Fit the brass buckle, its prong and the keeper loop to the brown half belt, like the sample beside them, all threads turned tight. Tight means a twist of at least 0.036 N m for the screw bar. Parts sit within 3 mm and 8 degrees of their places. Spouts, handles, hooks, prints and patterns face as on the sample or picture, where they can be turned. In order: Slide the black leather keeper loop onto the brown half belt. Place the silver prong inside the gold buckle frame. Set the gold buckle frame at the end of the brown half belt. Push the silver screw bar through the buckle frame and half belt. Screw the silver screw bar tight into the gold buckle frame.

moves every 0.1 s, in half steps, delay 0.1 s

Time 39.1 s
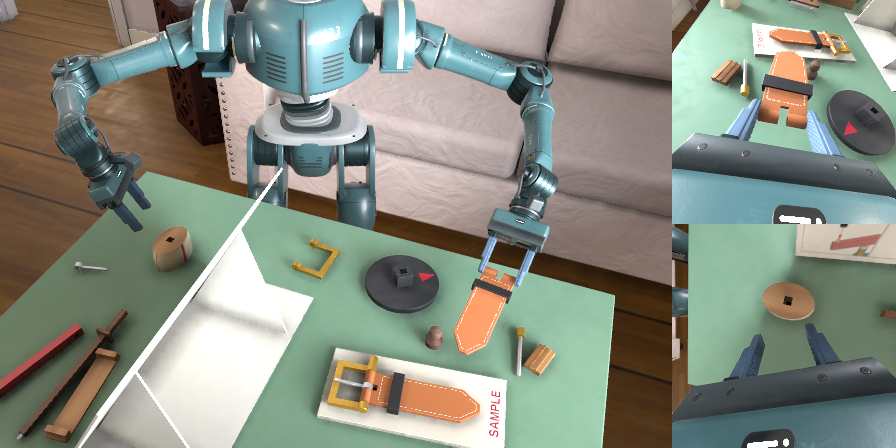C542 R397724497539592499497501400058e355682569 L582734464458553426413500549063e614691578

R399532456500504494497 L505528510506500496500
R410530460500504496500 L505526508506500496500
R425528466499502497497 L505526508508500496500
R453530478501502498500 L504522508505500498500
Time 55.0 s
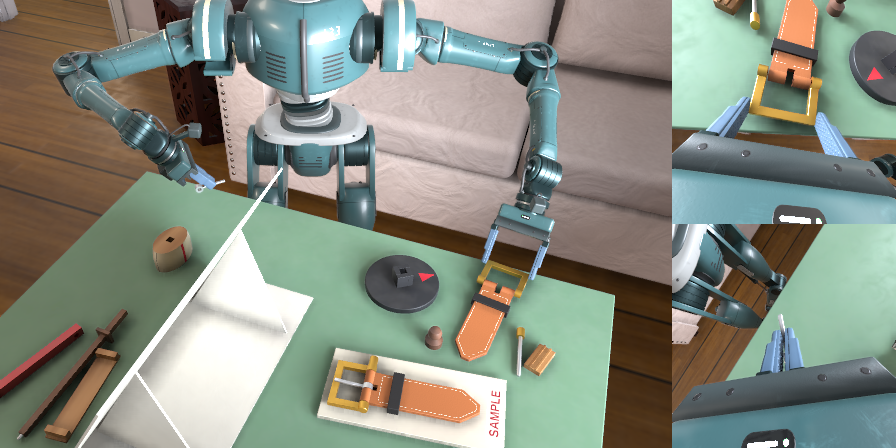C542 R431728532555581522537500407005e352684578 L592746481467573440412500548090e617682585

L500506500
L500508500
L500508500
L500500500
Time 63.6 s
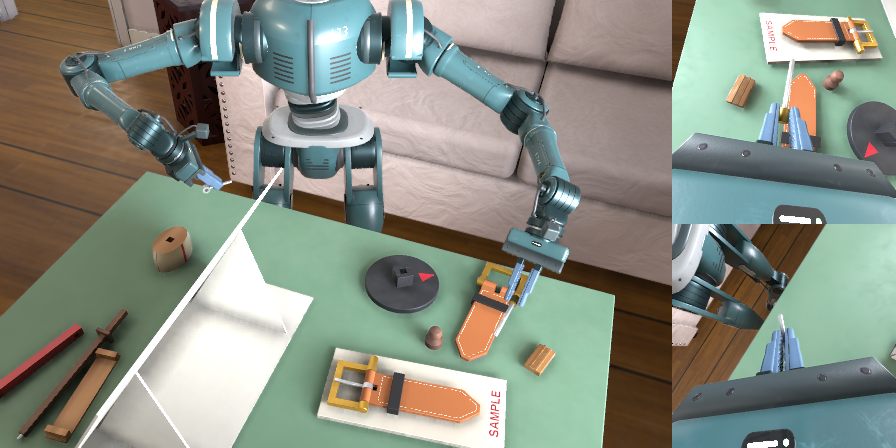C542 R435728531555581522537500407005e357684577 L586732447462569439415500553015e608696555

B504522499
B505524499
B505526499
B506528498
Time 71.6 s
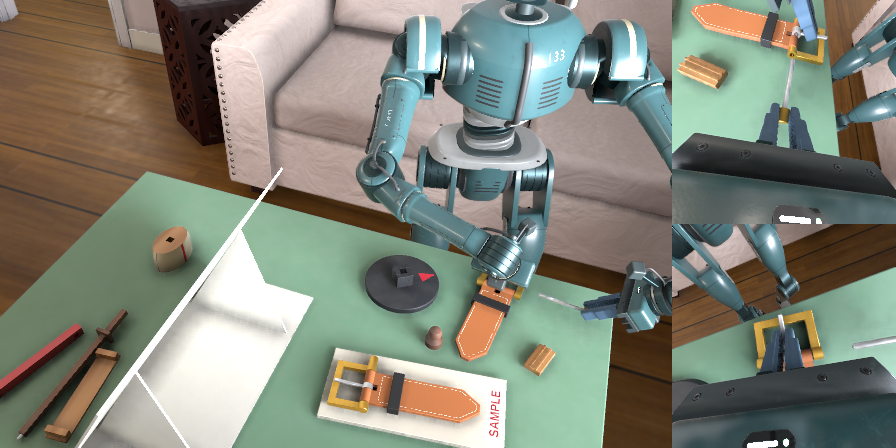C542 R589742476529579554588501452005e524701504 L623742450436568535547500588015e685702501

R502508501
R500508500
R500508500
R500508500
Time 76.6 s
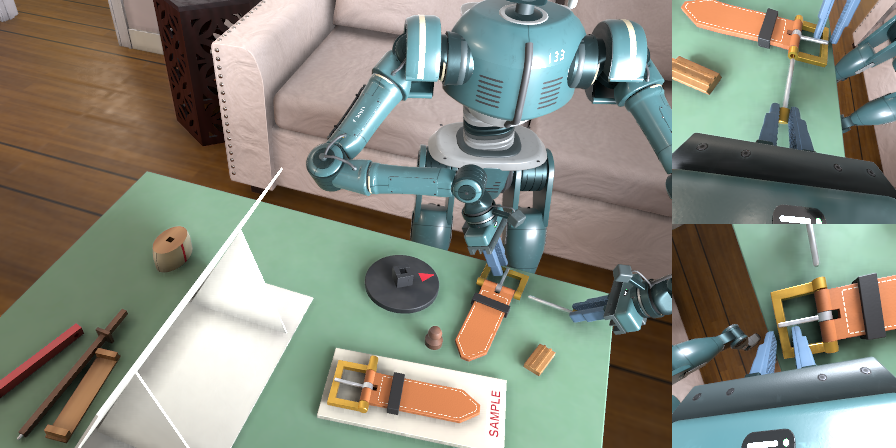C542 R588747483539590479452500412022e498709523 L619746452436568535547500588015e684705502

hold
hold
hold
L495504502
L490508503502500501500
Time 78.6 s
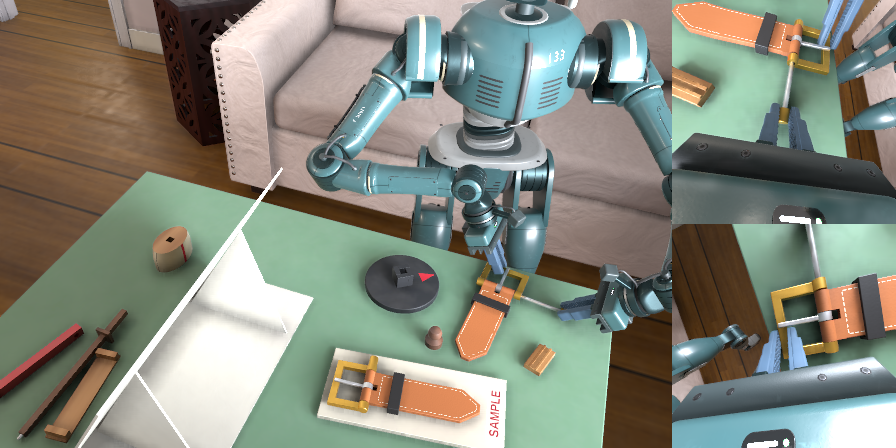C542 R588747483539590479452500412012e498709523 L614747455436568535548499588015e682707502

L492498505
L492500505
L490500505
L490500505
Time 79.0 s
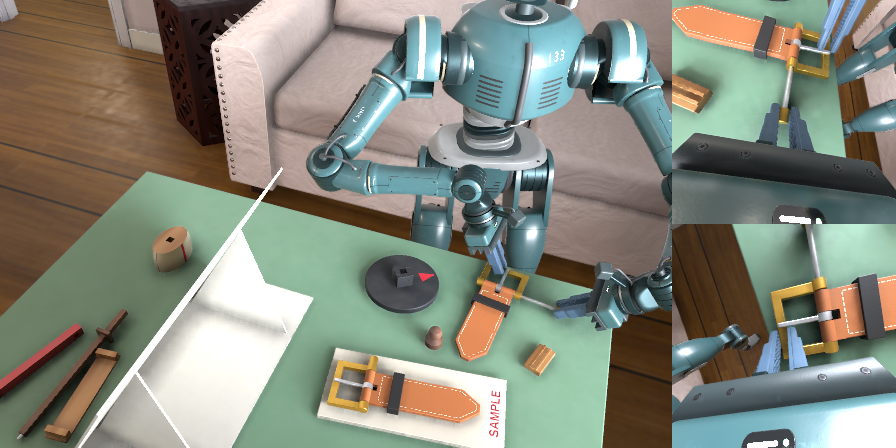C542 R588747483539590479452500412012e498709523 L612747456436568535547499588015e682707503

L492498505
L492498505
L492500505
L490500505
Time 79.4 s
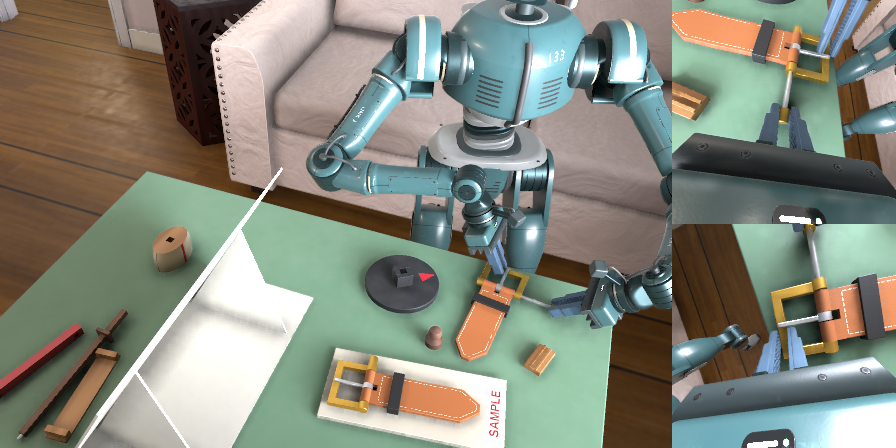C542 R588747483539590479452499412012e498709523 L610747457436568535548499588015e682708503

L490500505
L492500505
L492500505
L492500505
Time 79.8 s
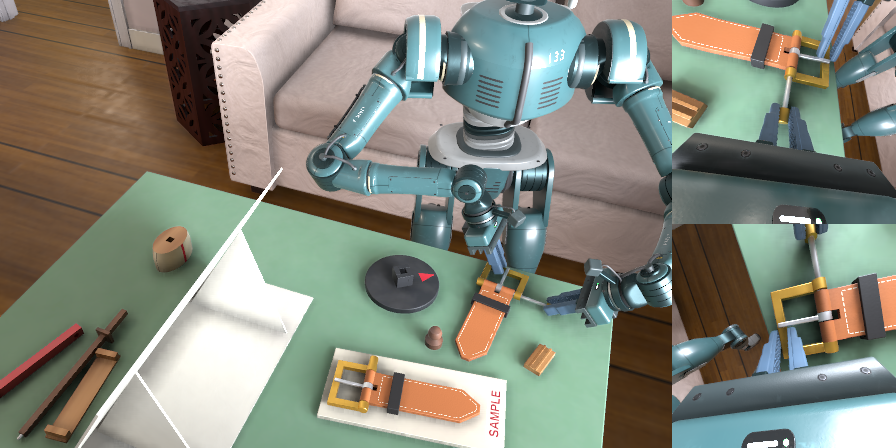C542 R588747483539590479452500412012e498709523 L608747458436568535548499588015e681708503

L492498505
L492500505
L490500505
L490500505
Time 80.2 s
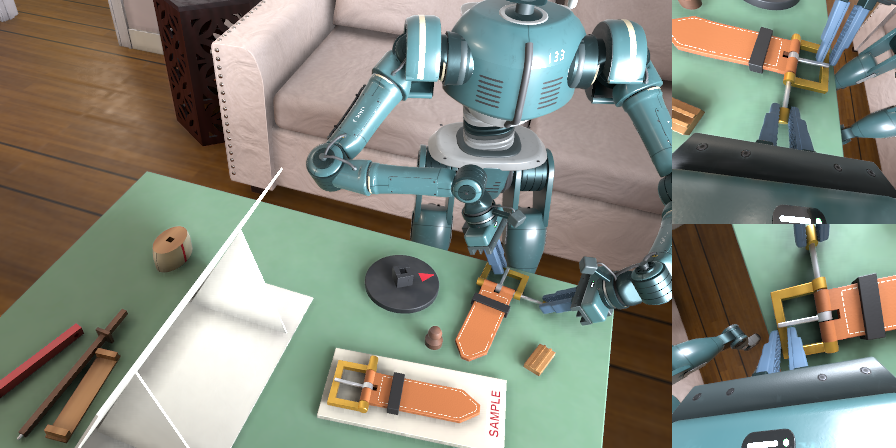C542 R588747483539590479452500412012e498709523 L606747459436568535547499588015e681708503

L492500505
L492500505
L492500505
L492500505
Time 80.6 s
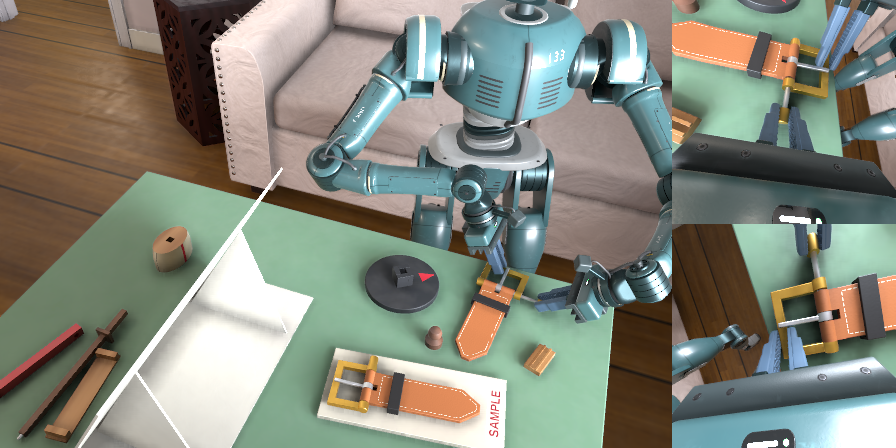C542 R588747483539590479452500412012e498709523 L604747460436568535548499588015e681709503

L492500505
L492500505
L492498505
L490498505
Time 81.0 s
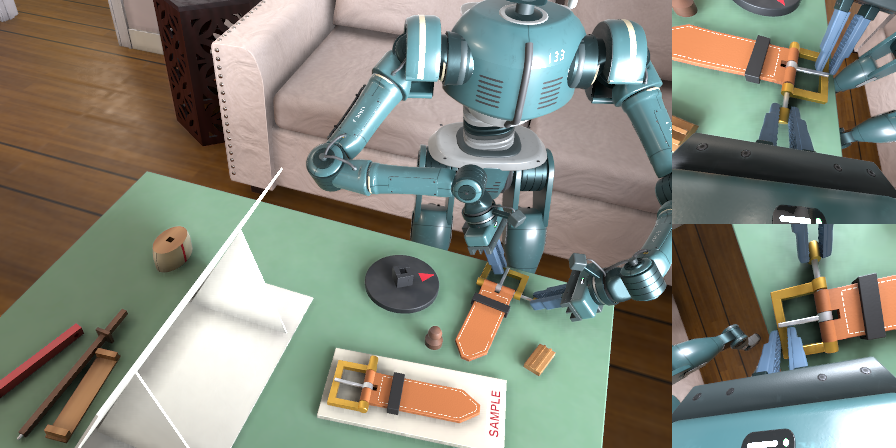C542 R588747483539590479452500412012e498709523 L602747461436568535548499588015e680709503

L490500505
L492500505
L492500505
L490498505
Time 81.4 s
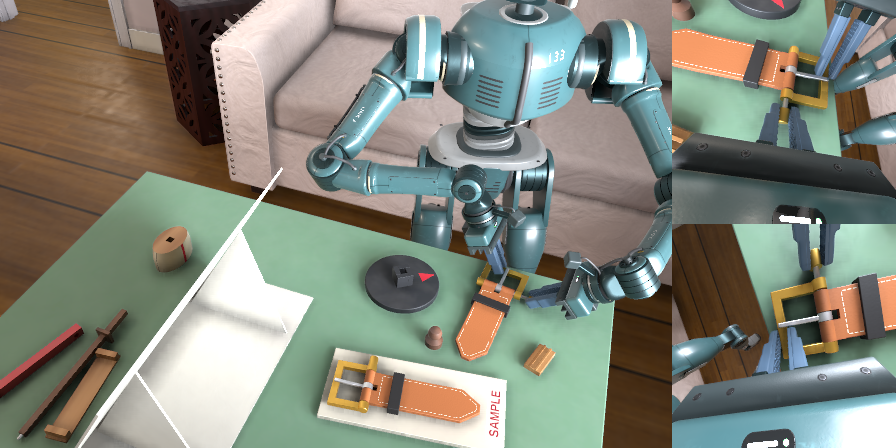C542 R588747483539590479452500412012e498709523 L600747463436568535548499588015e680710503

L490498505
L492500505
L492500505
L492500505
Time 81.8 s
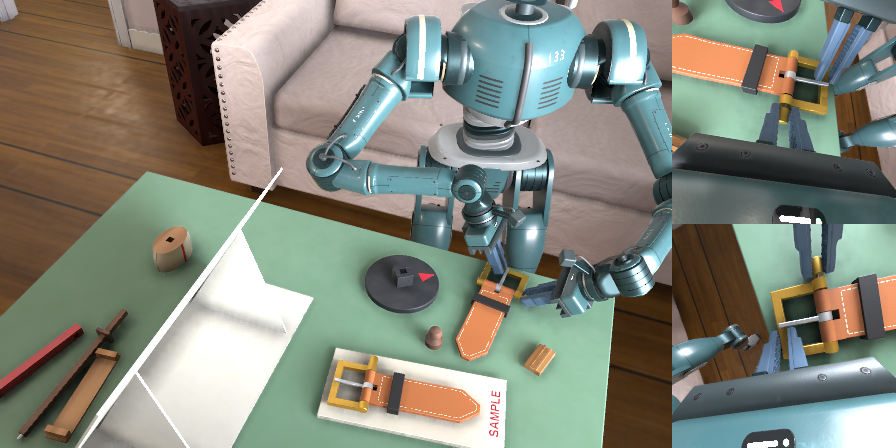C542 R588747483539590479452500412012e498709523 L597747464436568535547499588015e679710503

R500500500500500500500 L492498505
L503500499
L503500499
hold
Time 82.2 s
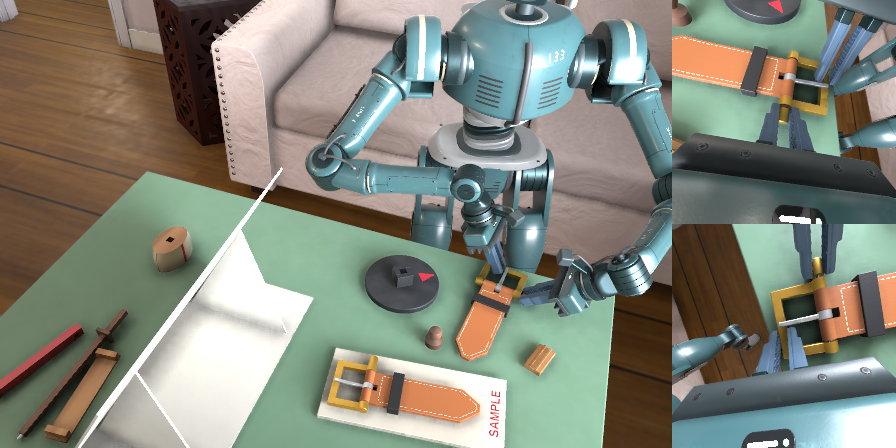C542 R588747483539590479452500412012e498709523 L597747464436568535548499588015e679710503

hold
hold
hold
L500498500500500500510
hold
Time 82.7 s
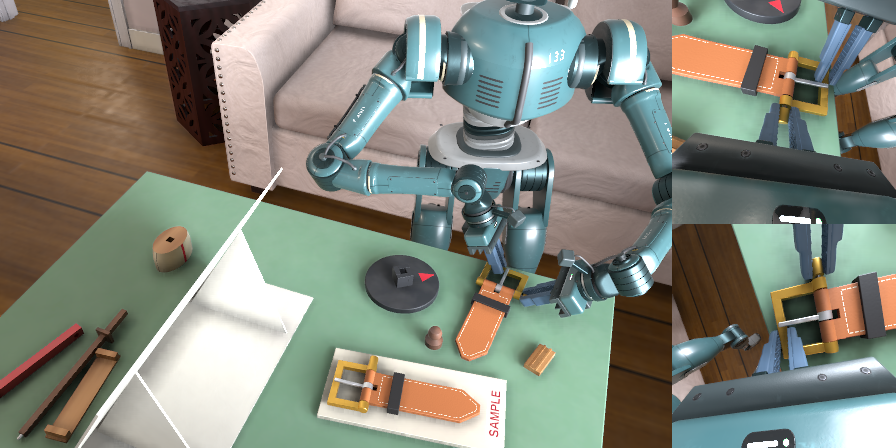C542 R588747483538590479452500412012e498709523 L597747464436568535547499588015e679710503

hold
hold
L503500499501500503500
L508500495504500508500
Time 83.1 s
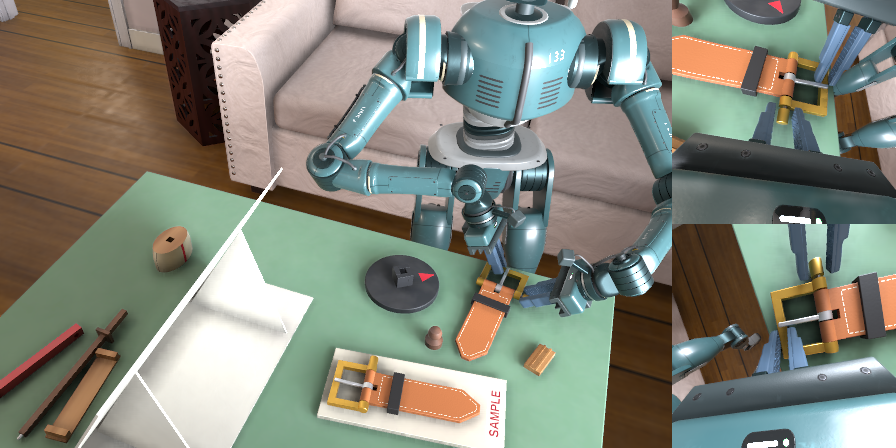C542 R588747483539590479452500412012e498709523 L597747464436568535547500588025e679710503

R500500500499500497500 L511498493505500510500
R500498500495500492500 L508492496504500508500
R497494501492500486500 L503486499504500506500
R497494501489500483500 L500482500504502506500
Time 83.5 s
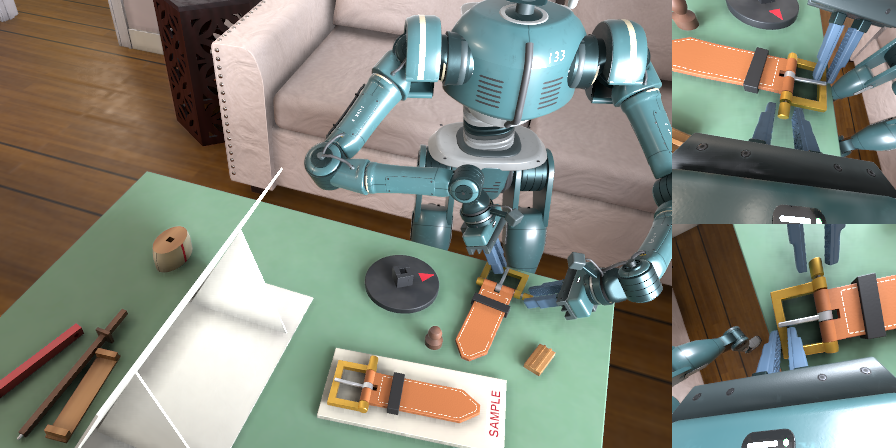C542 R588747483542588477452500412012e497709524 L599746463431563537547500588025e679711504

R500492500488500481500 L497480503504502508500
R499492502489500479500 L494478504504500508500
R499492502489500479500 L492480504504500506500
R497492501489500479500 L490480505504500508500
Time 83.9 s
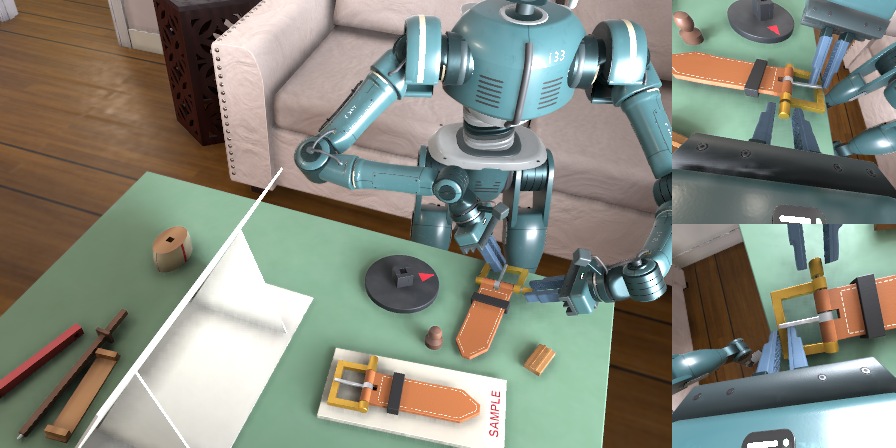C542 R588746483554579470452500412012e491710531 L598742463428558539548500588025e679711504

R497492503488500481500 L489482507504500508500
R497492503488500481500 L489484507504500508500
R497492501490500481500 L489484507504500506500
R497492501492500482500 L490486505502500505500
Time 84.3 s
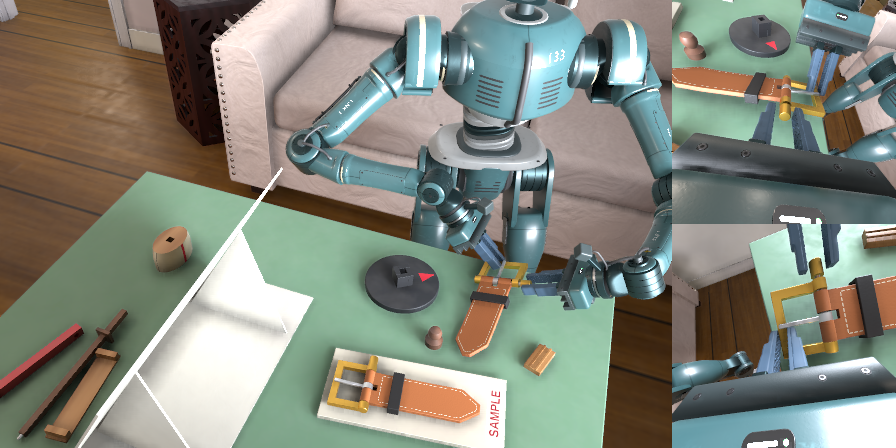C542 R587744484565567464452499412012e486711539 L596738464425553541548500588025e679711504

R497494501492500486500 L492490505502500505500
R497496501493500489500 L492492504502500505500
R497496501495500492500 L495494502
hold
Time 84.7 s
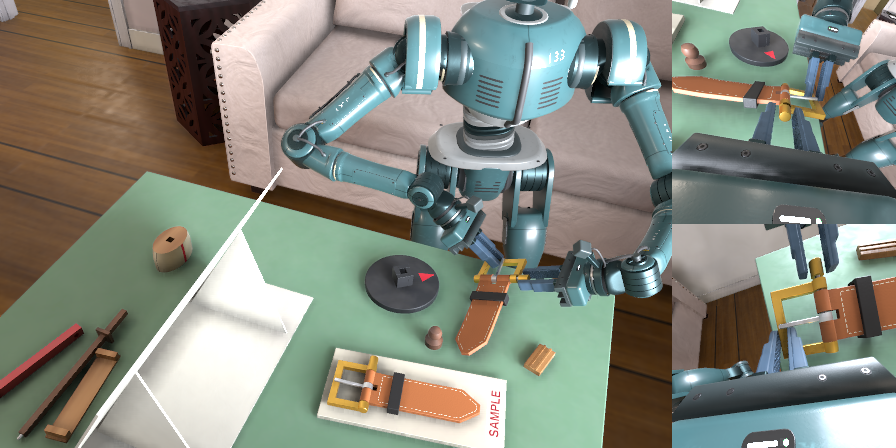C542 R587743484571558461452500412012e483710544 L594735465424549542548500588025e678712504

hold
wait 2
R500500500498500499500
hold
hold
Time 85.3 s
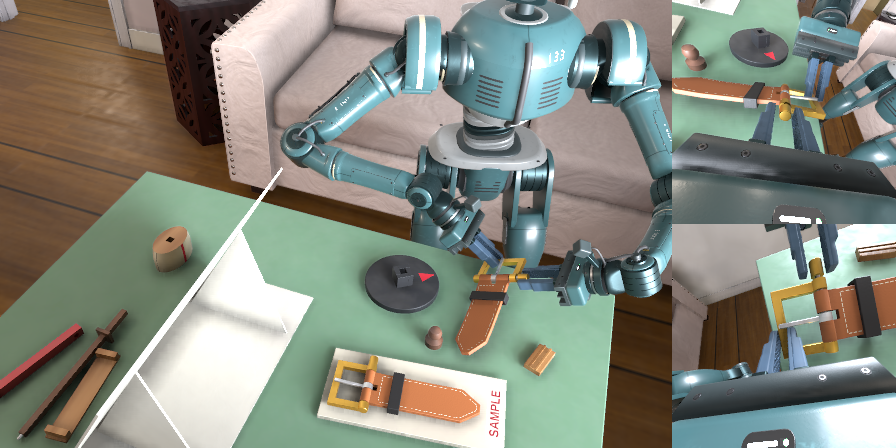C542 R587743484572557461452499412012e483710545 L594735465424549542548500588025e678712504

hold
L497500503501500503500
R500498500 L493500506508496501500
L493500506533480485500
L497500503561462467500
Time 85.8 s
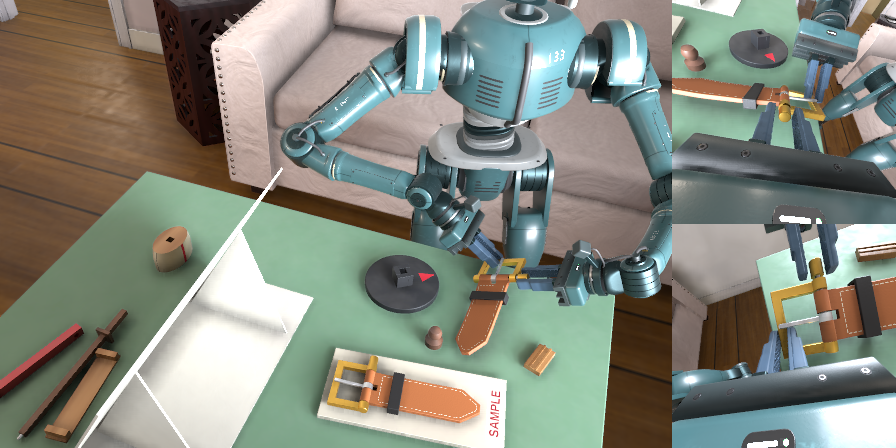C542 R587743484572557460452499412012e483710545 L593735466423548542547498588025e678712505

L500500500575454459500
L500500500577452458500
L500500500579452459500
L500500500580452457500
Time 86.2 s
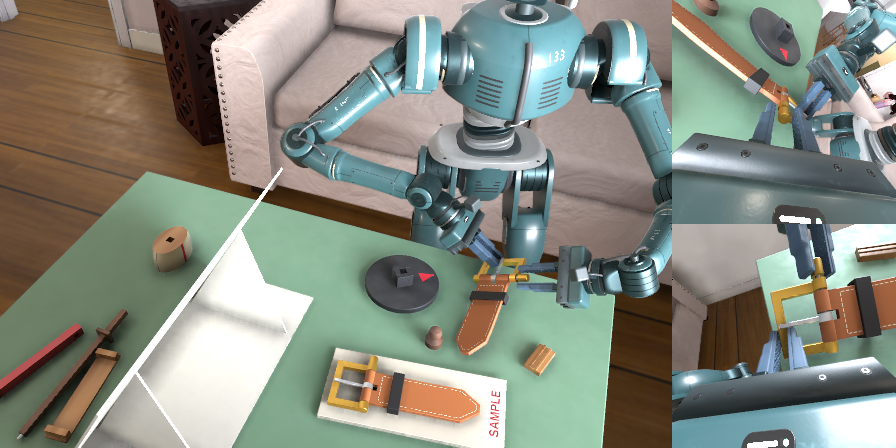C542 R587743484572557460452499412012e483710545 L593735466423548542510444582025e680711504

L501500498578452456500
L500500500577452458500
L501500503577452458500
L500500500578452456500
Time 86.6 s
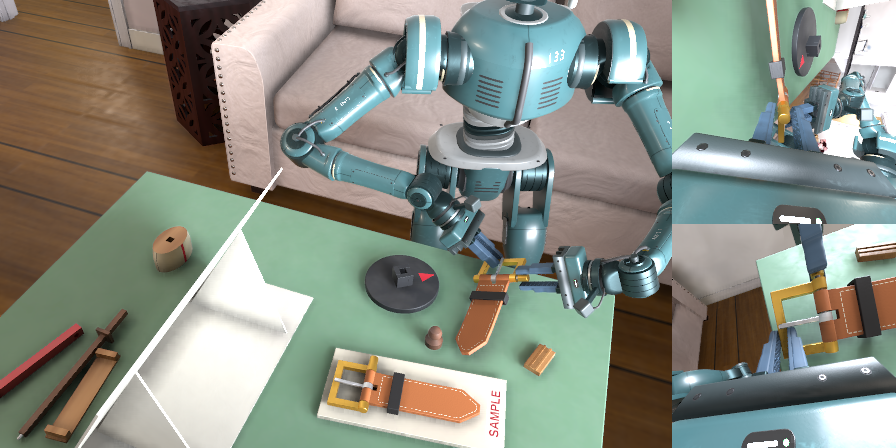C542 R587743484572557460452499412012e483710545 L593735466422547542464412533025e681708503

L500500500578452456500
L500500500577452458500
L500498500577452458500
L500500500578452456500
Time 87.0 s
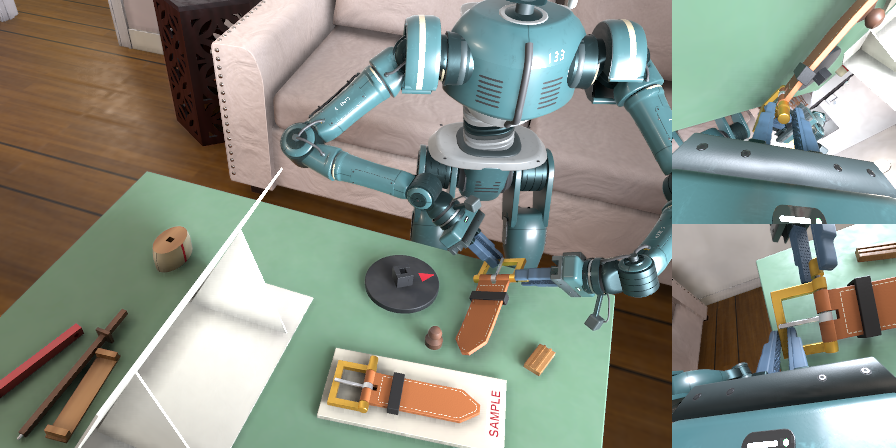C542 R587743484572557460452499412012e483710545 L593735466423548541438430465025e682705502

L501500498578450456500
L500500500577450458500
L500500500577452458500
L500500500579452459500
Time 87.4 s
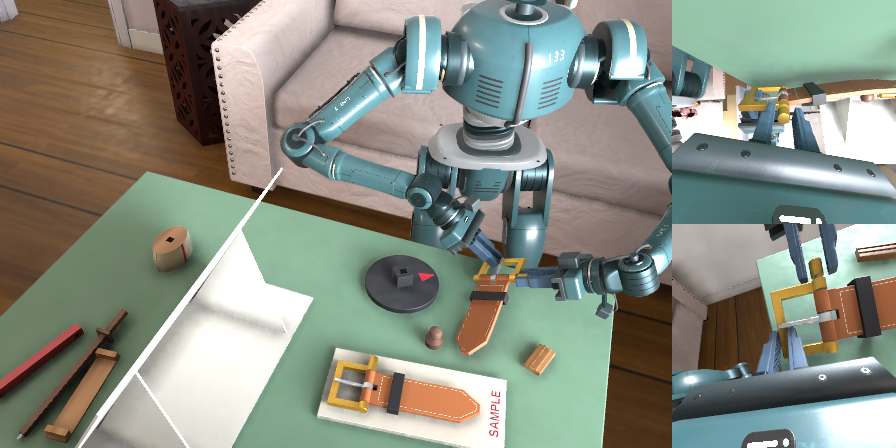C542 R587743484572557460452499412012e483710545 L593735466423548541447485417025e684702501

L500500500579452459500
L502500501577452458500
L502500501577452458500
L500500500577452458500
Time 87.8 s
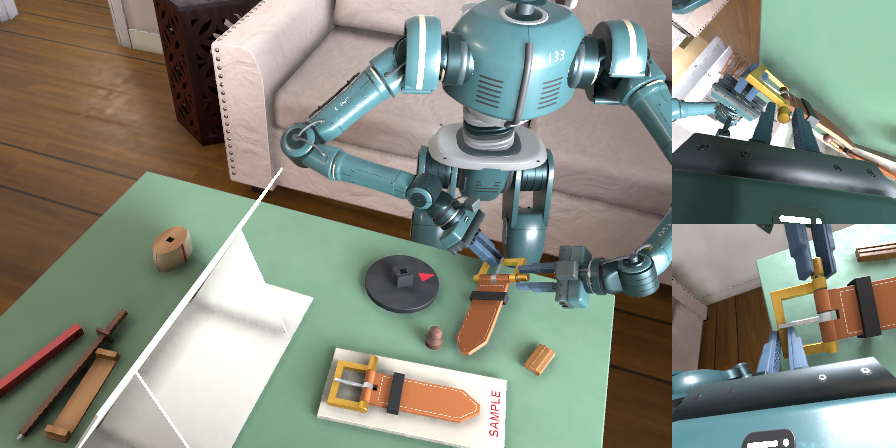C542 R587743484572557460452499412012e483710545 L593735466423548541485549414025e685698499

L500500500578452456500
L499500502574456461500
L500500500545472476500
L500500500516490491500
